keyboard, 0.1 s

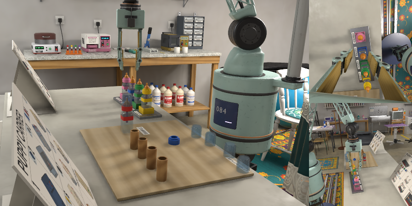R -107 232 1498, -1 100 1, 99 1 15, 54. Base. Camera 418, 1 26 96, 100 -3 0

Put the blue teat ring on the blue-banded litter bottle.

> d6 r1 s19 q4
